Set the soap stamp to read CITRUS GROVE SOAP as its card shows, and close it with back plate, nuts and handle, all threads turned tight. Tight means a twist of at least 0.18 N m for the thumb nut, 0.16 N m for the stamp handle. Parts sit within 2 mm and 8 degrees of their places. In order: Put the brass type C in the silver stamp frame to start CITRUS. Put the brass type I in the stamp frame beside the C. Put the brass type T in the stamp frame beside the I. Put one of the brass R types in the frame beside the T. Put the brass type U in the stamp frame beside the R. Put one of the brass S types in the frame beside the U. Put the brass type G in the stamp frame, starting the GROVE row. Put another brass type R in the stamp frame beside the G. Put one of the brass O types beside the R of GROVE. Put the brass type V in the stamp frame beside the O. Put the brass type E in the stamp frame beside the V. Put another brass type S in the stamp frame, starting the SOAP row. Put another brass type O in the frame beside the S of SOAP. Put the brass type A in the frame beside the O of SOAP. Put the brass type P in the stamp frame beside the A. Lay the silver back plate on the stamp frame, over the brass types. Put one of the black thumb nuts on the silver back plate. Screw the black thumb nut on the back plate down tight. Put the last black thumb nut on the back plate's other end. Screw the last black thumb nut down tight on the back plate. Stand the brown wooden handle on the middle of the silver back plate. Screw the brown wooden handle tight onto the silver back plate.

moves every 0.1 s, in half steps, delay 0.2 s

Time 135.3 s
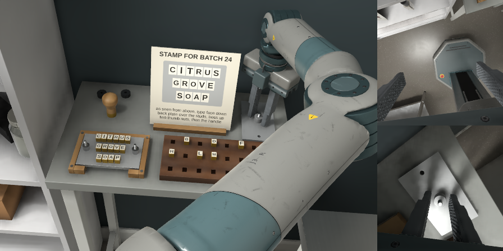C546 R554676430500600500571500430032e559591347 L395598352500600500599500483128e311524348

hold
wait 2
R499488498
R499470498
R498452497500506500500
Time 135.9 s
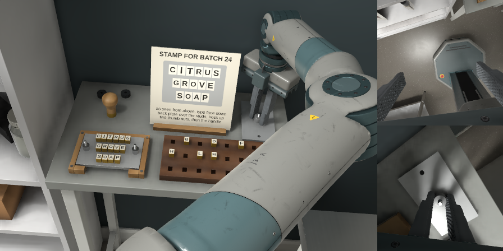C546 R554676430500600500571500430021e559591347 L395598352500600500599500483128e311524348

R496438498500520500500
R494424490500534500500
R489412478500546500500
R481410453501552502500
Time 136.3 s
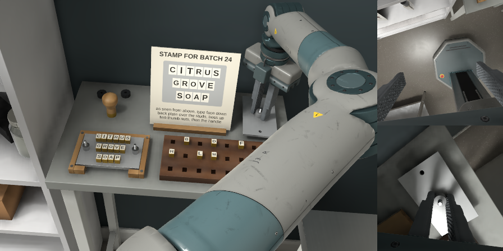C546 R554669430500600500567500425021e560587346 L395598352500600500599500483128e311524348

R468424423501558502500
R455448401500562500500e549456429
R442472390498564501500e545468431
R424488396498568501500e533474446
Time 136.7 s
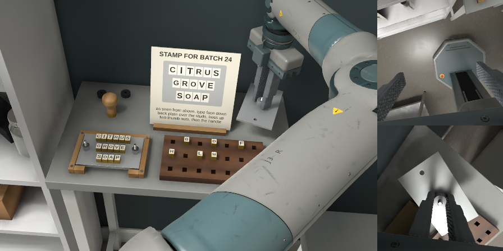C546 R551657424500600501545500411021e564580340 L395598352500600500599500483128e311524348

R406496412499568503500e517478466
R388498434499570503500
R376498455498568501500
R369498471498568501500
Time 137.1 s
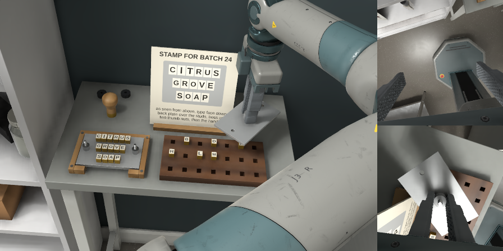C546 R538654406501600501503501400021e571573328 L396598352500600500599500483128e311524348

R367498479498566501500
R367498484499564503500e449474556
R367496484499560503500e443470557
R367496484501554502500
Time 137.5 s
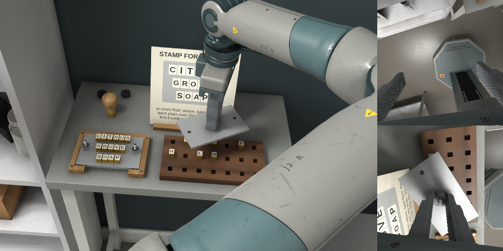C546 R519654402501600500468500405021e567571333 L395598352500600500599500483128e311524348

R367496484500548500500
R368496485500538500500
R368498485
R374502484e422486560
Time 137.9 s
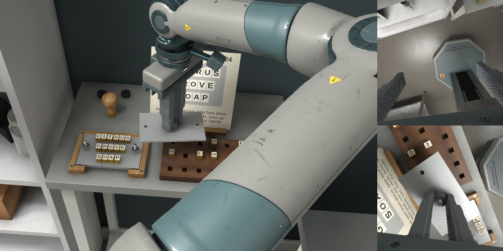C546 R494654399501600500437500422021e554565346 L395598352500600500599500483128e311524348

R381506484e423490555
R403516486e433496547
R429526491501500502500
R456532493
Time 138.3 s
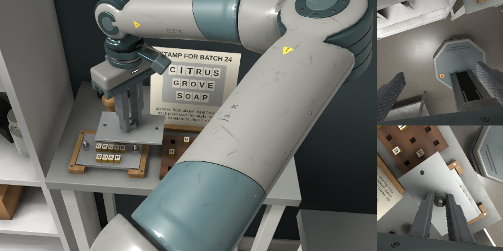C546 R475655397501600500432500427021e544563353 L395598352500600500599500483128e311524348

R479536496
R493532497
R501526497
R501516497
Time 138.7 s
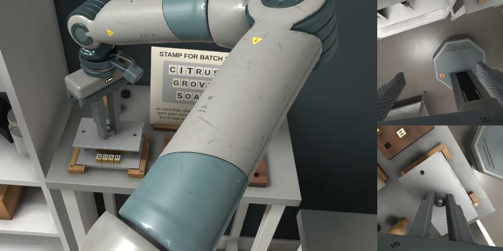C546 R465660396500600500432500427021e537565359 L395598352500600500599500483128e311524348

R501508497
hold
hold
hold
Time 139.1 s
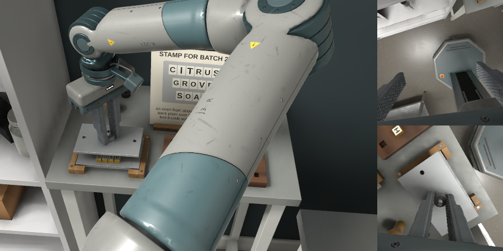C546 R465664396500600500432500427021e536567360 L395598352500600500599500483128e311524348

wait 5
R502498499
hold
R502502499500502500500
R501504497
R501506497
R501506497
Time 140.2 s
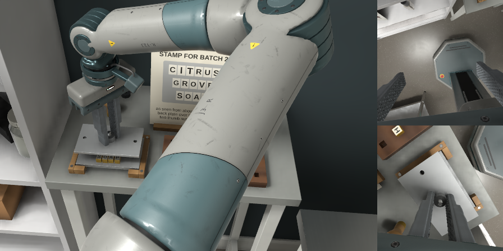C546 R466664397500600500431500427021e537567360 L395598352500600500599500483128e311524348

hold
hold
hold
R501498497
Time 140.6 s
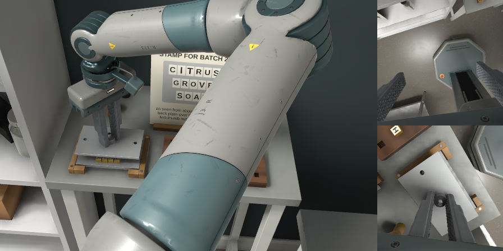C546 R466666397500600500431500427021e536568360 L395598352500600500599500483128e311524348

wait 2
R501504497
R501510497
R501516497
R501514497
hold
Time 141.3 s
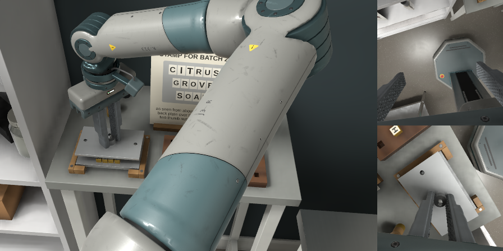C546 R466667396500600500431500427021e536569360 L395598352500600500599500483128e311524348

hold
hold
R501500497500500500511
hold
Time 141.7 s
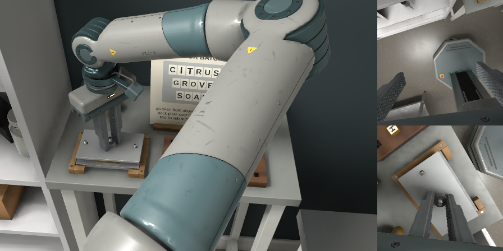C546 R466669396500600500431500427021e536570361 L395598352500600500599500483128e311524348

hold
hold
R499494498
R499476498
R500456500500494500500
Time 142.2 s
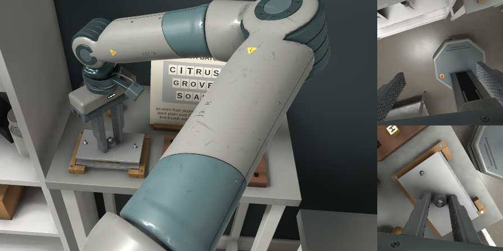C546 R466669396500600500431500428032e536570361 L395598352500600500599500483128e311524348

R502444511499468498500
R503444524498436497500
R502452555499408494500e488538519
R502464582498390492500e483580531
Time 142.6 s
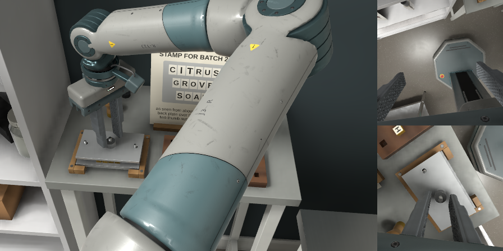C546 R466664397500600500435500424032e537568360 L395598352500600500599500483128e311524348

R504480600498384492500e471588538
R506492608499384491500
R504496612502384492500
R503498615505386492500
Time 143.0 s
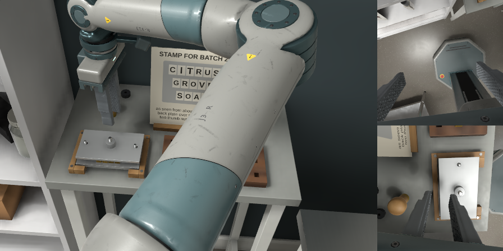C546 R466657409504600500488500401032e534576364 L395598352500600500599500483128e311524348

R501500616505386492500
R503512622508388493500
R502528620506396494500
R503548598507420496500
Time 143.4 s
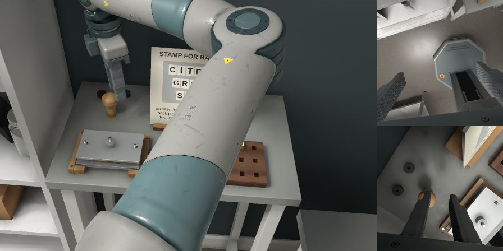C546 R467657431507600505559500419032e523583370 L395598352500600500599500483128e311524348

R501562569505450497500
R501560537505474497500
R500550516
R500528504
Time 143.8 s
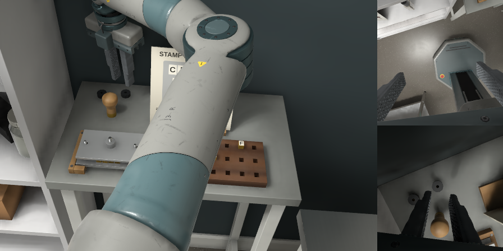C546 R467663446506599509587500450032e516589373 L395598353500600500599500483128e311524348

hold
R502504499
hold
hold
